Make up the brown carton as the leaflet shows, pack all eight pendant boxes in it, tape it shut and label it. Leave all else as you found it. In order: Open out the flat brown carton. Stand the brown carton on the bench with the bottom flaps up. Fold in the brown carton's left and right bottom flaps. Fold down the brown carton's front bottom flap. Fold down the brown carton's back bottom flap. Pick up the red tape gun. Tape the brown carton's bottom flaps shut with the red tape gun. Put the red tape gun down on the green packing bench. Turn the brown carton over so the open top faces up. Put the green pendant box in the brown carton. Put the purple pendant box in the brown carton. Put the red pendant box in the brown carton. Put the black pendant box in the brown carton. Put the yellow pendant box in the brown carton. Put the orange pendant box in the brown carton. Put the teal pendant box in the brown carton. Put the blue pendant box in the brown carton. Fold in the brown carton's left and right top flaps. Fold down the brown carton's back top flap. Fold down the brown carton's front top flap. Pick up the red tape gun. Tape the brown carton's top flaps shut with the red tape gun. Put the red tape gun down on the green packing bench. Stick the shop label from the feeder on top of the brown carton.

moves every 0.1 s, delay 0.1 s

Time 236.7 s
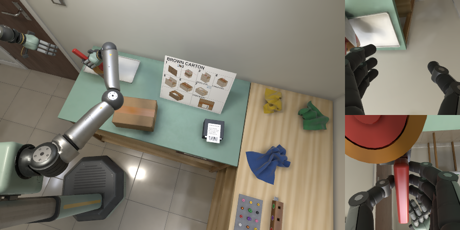C570 R365760436423561518479503402016t500482644i523516646m500515646r477514646e429709344 L313744448535587534416513553084t500552645i523450647m500450647r477450647e262681351

R473504478499473488500
R475504475502473487500i500481492e441471521
R478507469503472487500e463475510
R482513461503471486500e479477504
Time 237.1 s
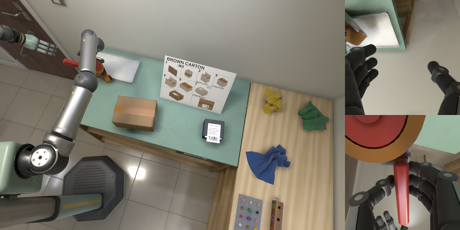C570 R354764426434574487522503403016t500482644i523516646m500515646r477514646e403695358 L313744448535587534416513553084t500552645i523450647m500450647r477450647e262681351

R486516457505472485500
R490518455507472485500
R495519455508472486500
R501520455510473487500
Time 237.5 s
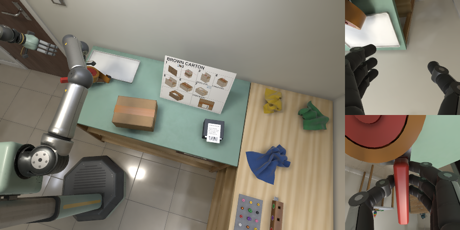C570 R350772408460587471561501421016t500482644i523516646m500515646r477514646e400686358 L313744447535587534416513553084t500552645i523450647m500450647r477450647e262681351

R506522456512474488500
R511523458513475489500
R515525461514477490500e521502493
R518525466515479491500e520505493
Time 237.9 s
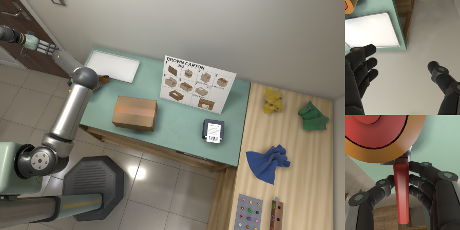C570 R354783390488597478587500451016t500482644i523516646m500515646r477514646e408682355 L313744447535587534416513553084t500552645i523450647m500450647r477450647e262681351

R518525471514481493500e518504493
R515521479513486495500e515505494
R512517485510490496500e511505496
R508513491508494498500e505504498
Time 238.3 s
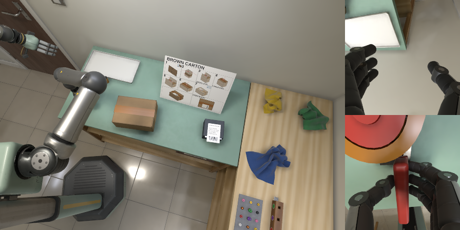C570 R362794379501600497596498474016t500482645i523516646m500515646r477514646e417684352 L313744447535587534416513553084t500552645i523450647m500450647r477450647e262681351

R504509494505496499500
R501503497
hold
hold
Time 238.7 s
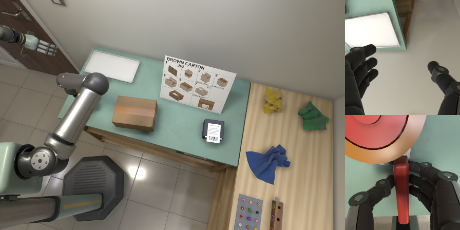C570 R364797378502600503598499479016t500482644i523516646m500515646r477514646e419685351 L313744447535587534416513553084t500552645i523450647m500450647r477450647e262681351

Rt500524489i500485494m500486494r500489496
R499500498t500508497i500495498m500495498r500496499
Rt500499500i500501500m500501500r500501500
hold
R500491497r500501500
R500480497t500499500i500501500m500501500
